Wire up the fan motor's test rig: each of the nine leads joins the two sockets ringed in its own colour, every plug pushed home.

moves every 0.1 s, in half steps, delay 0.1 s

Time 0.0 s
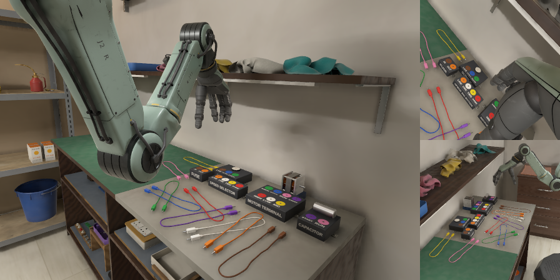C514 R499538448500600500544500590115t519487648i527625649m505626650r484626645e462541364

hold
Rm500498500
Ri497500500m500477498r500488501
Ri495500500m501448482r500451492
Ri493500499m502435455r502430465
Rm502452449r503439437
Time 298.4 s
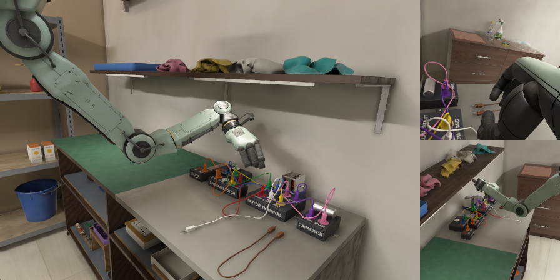C514 R541578450537591481516474405011t522535629i523577630m507552589r487548580e441561449

R428488458469476549500
R425498457471476553500
R426510454469474554500
R426520454467472555500
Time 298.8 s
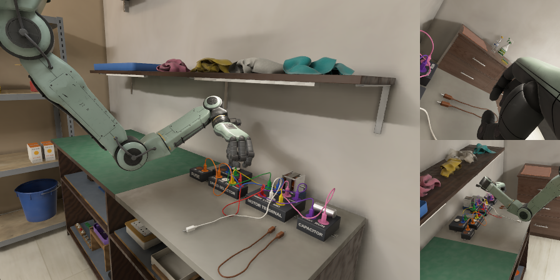C514 R524576440507593465545465418011t522535629i523577630m507552589r487548580e435567445

R425532453470472555500
R427546452472474556500
R428564454474478555500
R428578458478480554500
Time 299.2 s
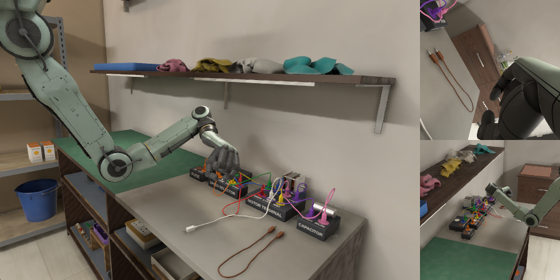C514 R506584429480580443574475438011t522535629i523577630m507552589r487548580e424574439

R430590463482486549500
R436596470487492542500
R451586478490496530500
R468570485494498519500
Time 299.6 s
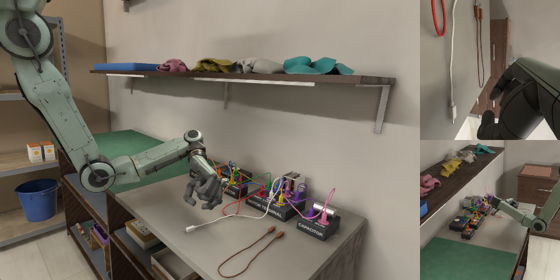C514 R490603421461561431585496448011t522535629i523577630m507552589r487548580e413580432

R486542494
hold
R500500500
hold
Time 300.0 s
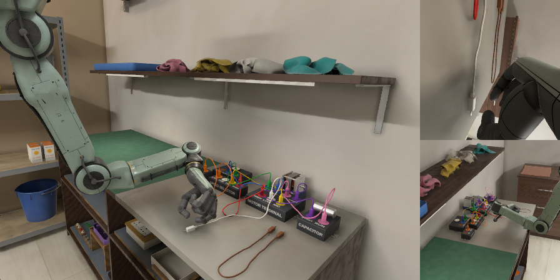C514 R487611419458558430586499448011t522535629i523577630m507552589r487548580e410581431

hold
hold
R501522502501498502500
R499544503503498501500
R499542503502498499500
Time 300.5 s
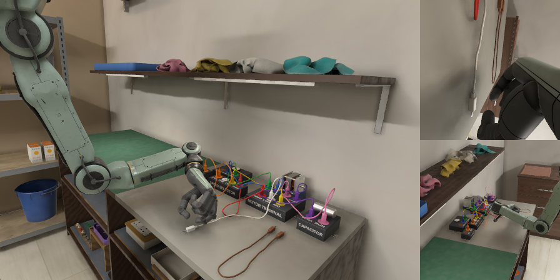C514 R487613419458558430586500448011t522535629i523577630m507552589r487548580e410581431

R501530502t500502500i500498500
R500516500t500505500i500495500
hold
Ri501495500
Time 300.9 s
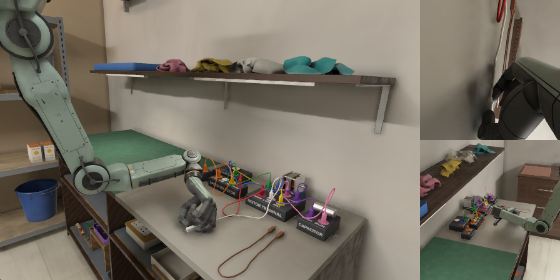C514 R487619420459558430586500449009t522537629i523577631m507552589r487548580e409581430

Ri501495500
Ri501495500
Rt500501500i501494500
Rt500503500i501494500
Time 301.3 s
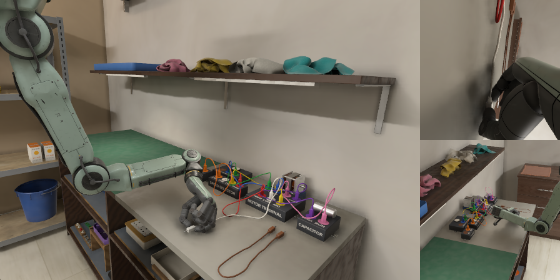C514 R488619420459559430586500449003t522540629i524573631m507552589r487548580e409581430

Rt500504500i501494500
Rt500499499i500498499
Rt501502498i501495497m500500499r500500499
Rt501506496i501492495m501500496r500500496
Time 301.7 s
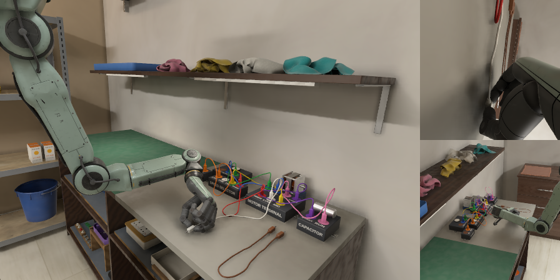C514 R488619420459559430586500449001t522542629i524570632m507552589r487548580e409581430

Rt501510495i502489494
Ri502491496m500500496r500500496
Rm500500496r500500497
Rt502510496m500500496r500500497
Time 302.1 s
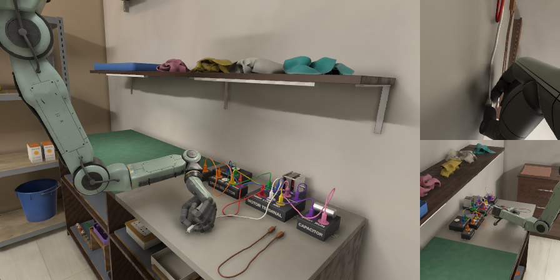C514 R488619420459559430586500449000t522542628i525569630m508552585r487548576e409581430

Ri501491496m500500496r500501497
R500500500m500500496r500501497
R513474496499498494500
R532444488500496482500m500500497r500501497
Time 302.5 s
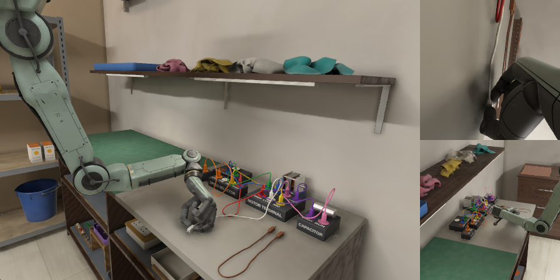C514 R488619420459559430586500449000t522542628i524569630m508552580r487549572e409581430

R560426477498494465500t502507497i501494497m500501497r500501497
R581420466496494451500t502505498i501495498
R587416463496492446500t502507497i501494497m500501498r500501498
R588412465496488444500i501493497m500501499r500502499
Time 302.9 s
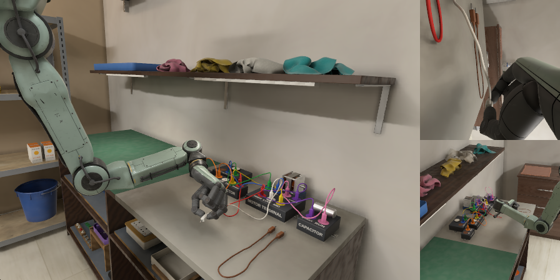C514 R501605415477566428585478452000t522542628i524569630m508553576r486550568e410581429

R582408468494486443500t501509495i501492496
R576406469494484443500t502510495i502491496
R572402470495482445500
R568398475493480445500
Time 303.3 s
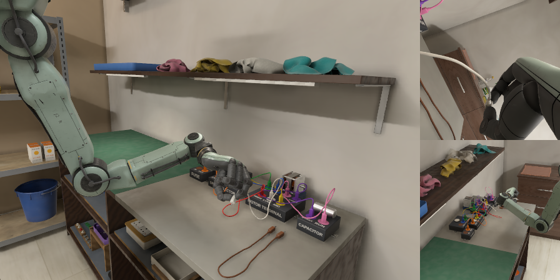C514 R520585407512566426572443461000t522542628i524568630m508554575r486552567e411581427

R563392482492476444500
R557390489491474446500
R552386496491470446500
R547386504490464449500
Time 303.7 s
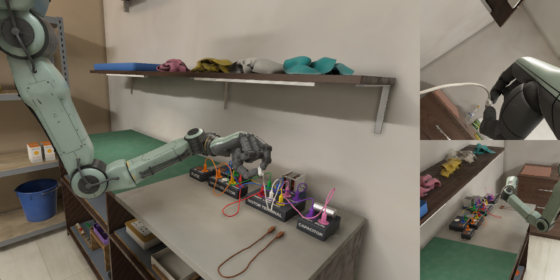C514 R536560403548551428549417474000t522542628i525568630m508554575r486552567e412581425

R538386514489456452500
R530388525488450454500
R521406534488446463500
R514426542489446474500
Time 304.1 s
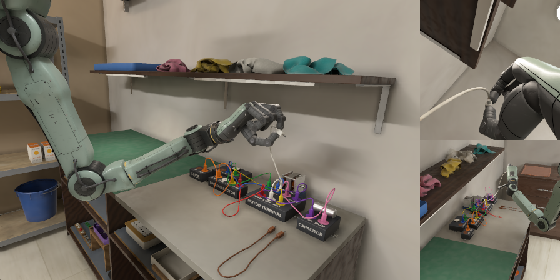C514 R546534407581523446522403492000t522542628i525568630m508554575r486552567e412581421

R508446547494442483500
R501464551503436492500
R495478547505440497500
R490486534504458498500
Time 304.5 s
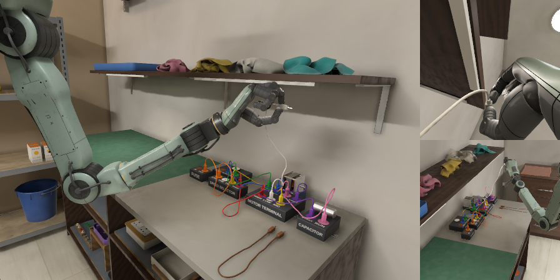C514 R549521418598510485510401501000t522542628i525568630m508554575r486552567e411582417

R492496520502476504500
R495502512501484506500t502508496i500493497
R496504509502486508500t502505498i500496499
R494502510501488506500t502504498i500497499
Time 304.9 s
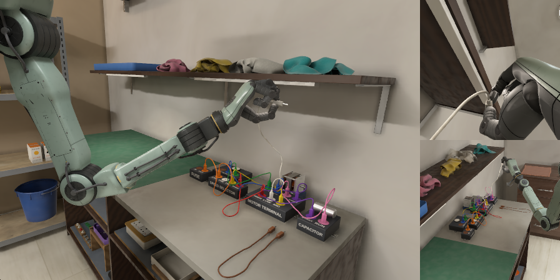C514 R548520425599511508511401502000t522542628i525568631m508554575r486552567e411582416

R494502510500486504500
R494502510500486504500
R495502512500486504500
R495502512502486504500
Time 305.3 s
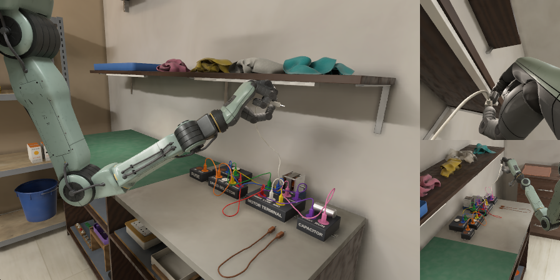C514 R546521427597515517515401503000t523542629i524568631m508554575r486552567e411582415

R492504511501486506500
R482524513497476517500
R472548516494466532500
R464564509492466542500t501506497i501496498
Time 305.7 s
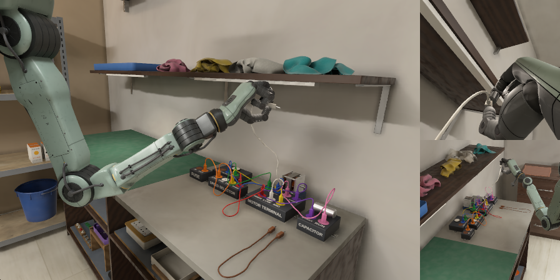C514 R544524431593522530521402506000t523542629i524568631m508554575r486552567e411582413

R460578496495472552500t501507497i501495497
R454588485496478560500t501508496i501494497
R447590471499484565500t502509496i501493497
R446586460500492567500t502510495i501492496
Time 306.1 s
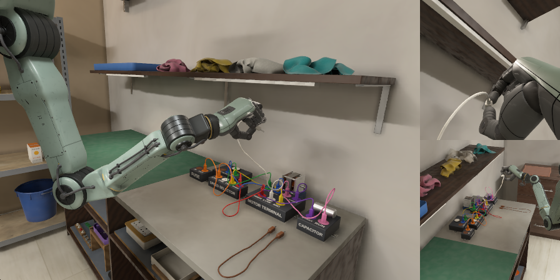C514 R534542431569554547553417517000t522542628i525568631m508554575r486552567e409582410

R456564457499500561500
R470538463500504549500t502511495i502491496
R486516480501502529500
R496504496
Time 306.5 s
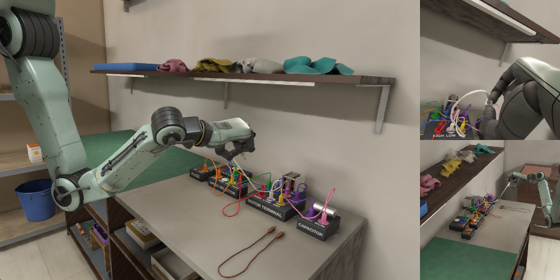C514 R523558423539578549583448517000t522542628i524568631m508554575r486552567e411581407

Rt502509495i501492496
Rt501506497i500495498
Rt501505498i500496499
hold
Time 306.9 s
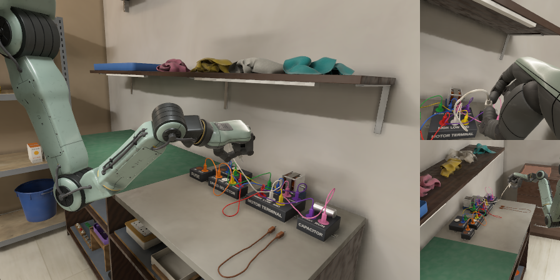C514 R522558422536579549586451517000t522542628i525568631m508554575r486552567e412581406

Ri501496498
hold
hold
R500502500
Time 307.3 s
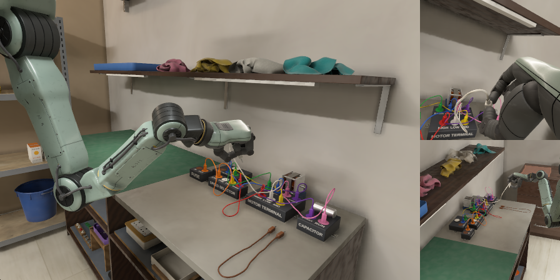C514 R522558422536579549586451517000t522542629i525568631m508554575r486552567e413581406

R500514500e500514500
R500530500e502530499
R500542500e500540500
R500550500e495542503
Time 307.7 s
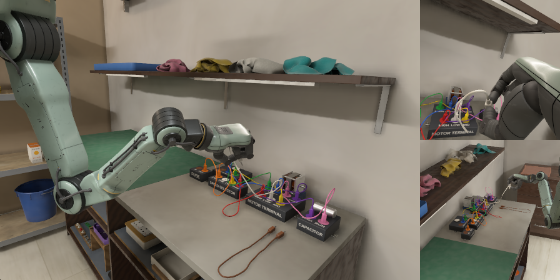C514 R522562422536580549586451517000t522542629i525568631m508554575r486552567e412584406

R500548500e495542503
R500540500e500540500
R500536500e502540499
R500540500e500540500
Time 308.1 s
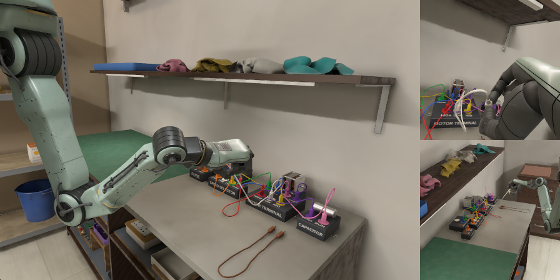C514 R522572422536579549585451517000t522542629i525568631m508554575r486552567e412593406

R500540500e500540500
R498538501e502540499
R498538501e502540499
R500536500e504540498
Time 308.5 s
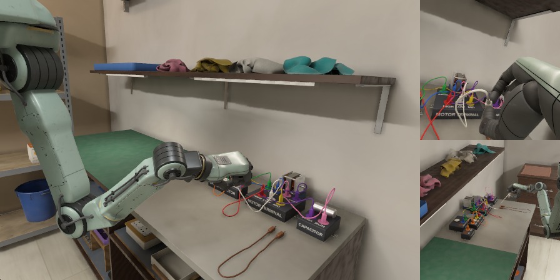C514 R522581422536579549586451517000t522542629i525568631m508554575r486552567e412602406

R500524500e508534498
hold
hold
R500500500498500501500
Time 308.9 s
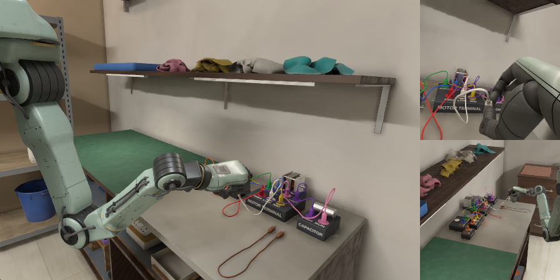C514 R522587422536579549585451517000t522542629i525568631m508554575r486552567e413609406

hold
hold
R500486527501496502500t502507497i501495498
R498470559502490504500i501494497
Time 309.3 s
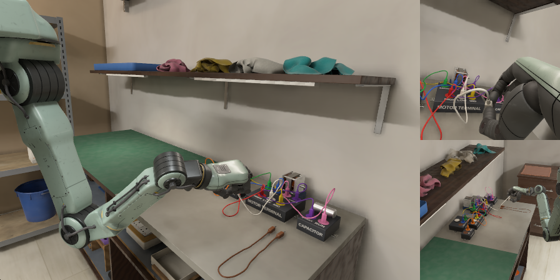C514 R522586422535580549586451517000t522542629i525568631m508554575r486552567e413609406

R500460589501478511500t502508496
R501458609503466519500t502509496i501493497
R504464619504456522500t502511495i501491496
R504472623504450525500t502512494i501490495
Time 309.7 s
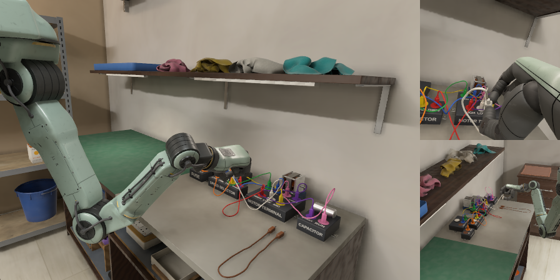C514 R522579440521582554586458531000t523542629i525568631m508554575r486552567e424605408

R503478622504446527500t503513493i502489494
R504484619504446527500t503515492i503487493
R505494607505452524500
R504506597506458521500t503516492i502486493
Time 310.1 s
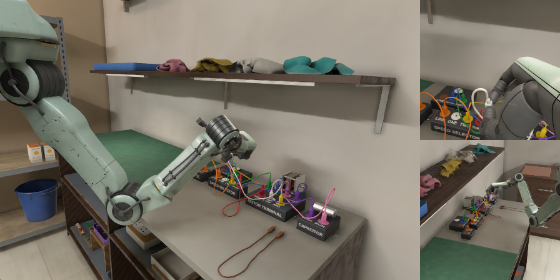C514 R521574467482580557574473562000t523542629i525568631m508554575r486552567e446593415

R503516590505462520500i501486492
R501528578504466516500
R501540564503470514500
R503548555502474513500
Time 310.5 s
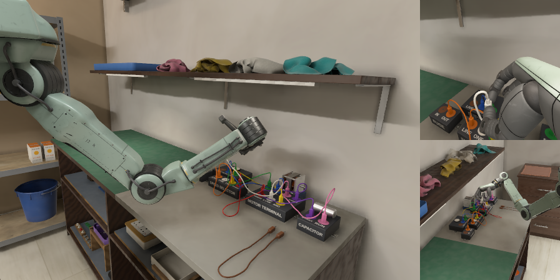C514 R520577487453574549555481581000t523543629i529568631m508554575r486552567e457582424

R503552541503478510500
R503556528502482508500
R503560523502484508500
R502560517501488506500
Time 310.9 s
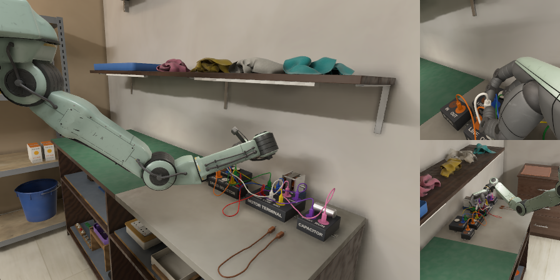C514 R520588496438568540541484590000t523543629i531567631m508554575r486552567e463574430

R500558509500492504500
R499538503t504515491i497485491
hold
R500500500499500498500t501514493i498486492
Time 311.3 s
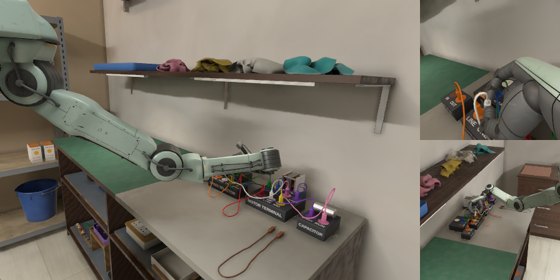C514 R520600498433565536535485593000t523543629i529568631m508554575r486552567e467569432

Rt500510496i500490495
R500500500t500508497i500492496
hold
hold
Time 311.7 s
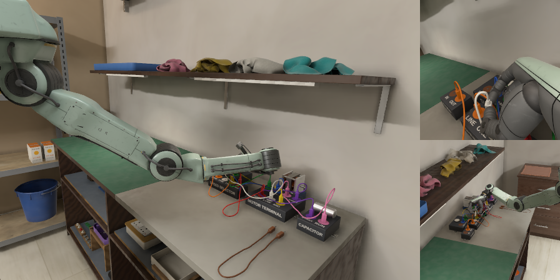C514 R520600498433565536535485593000t521542629i525568632m508554575r486552567e467569432

R497502504489500492500
R496506509478500487500
R493512513474500484500t502509496i502491495
R493516513477500485500t502510495i502490494
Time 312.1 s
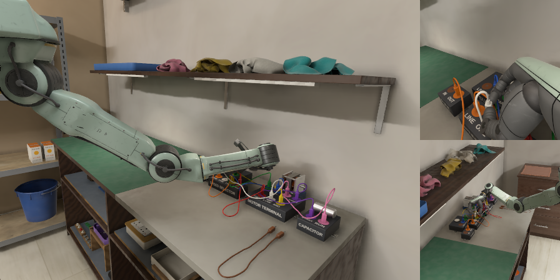C514 R519601499437571530534491594000t521542629i524568631m508554575r486552567e465571434

R495514507485500492500t502512494i502489493
R498508501t502513494i502487493
R500506500t502512494i502488493
R500508500t502508496i502492496
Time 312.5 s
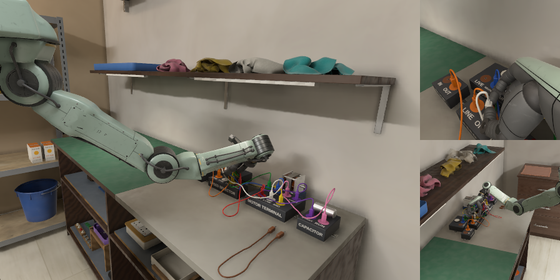C514 R519604500442579521534500594000t521542629i524568631m508554575r486552567e463573436

R498510501t502509496i502491495
R498510501t502511495i502489494
R500508500t502512494i502488493
Rt502514493i502487492
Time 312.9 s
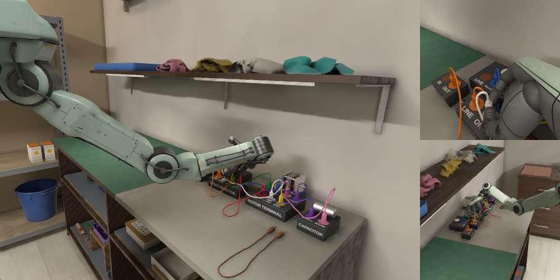C514 R519605500442579521534500594000t521542629i525568631m508554575r486552567e463573436

R500504500500500500500t503515492i503485491
Rt503516492
Rt503519490i504482489
R498508501502500499500t504526484i503476483m500500501
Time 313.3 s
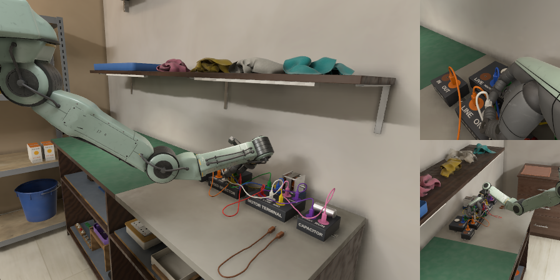C514 R519605500442579521534500594000t522542629i527567631m508554575r486552567e463573437

R498512501t504527483i503475482
R497514499
R497518499t505528483
R496520500
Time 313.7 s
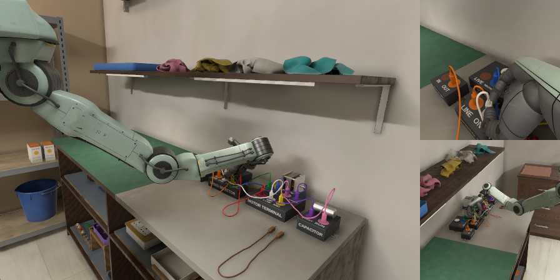C514 R519606500443579521534499594000t521542629i525568632m508554575r486552567e463573436

R496518500
R496522500
R496524500501500502500
hold
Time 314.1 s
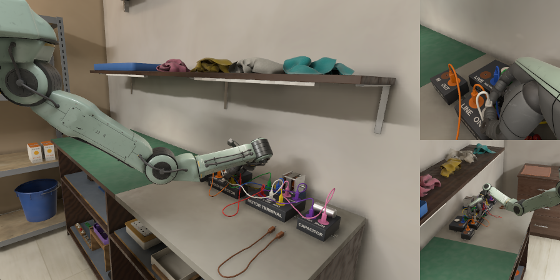C514 R519607500443580521534499594000t521543629i525568632m508555575r486552567e462574436

hold
hold
hold
hold
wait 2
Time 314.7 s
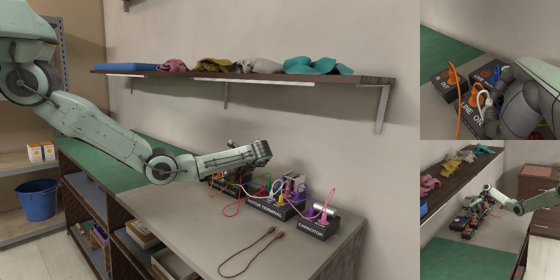C514 R519608500443580522534498594000t520543629i525568632m508555575r486552567e462574436

hold
hold
hold
hold
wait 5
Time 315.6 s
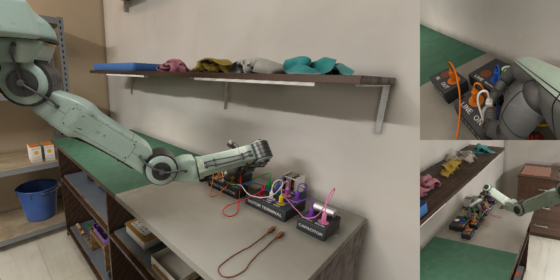C514 R519608500443580522534498594000t520543629i525568632m508555575r486552567e462574436

hold
hold
hold
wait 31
R500506500i506474481
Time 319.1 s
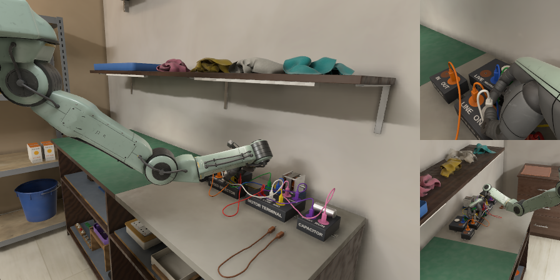C514 R519608500443579522534498594000t520543629i525568632m508555575r486552567e462574436

R500500500t505524486i505477484m500499502r500499502
R500500500t503512493i502490492m500498508r500498506
Rt502500499i500502498m500500509r500496509
R500502500t502497500i500505499m499499512r500499508
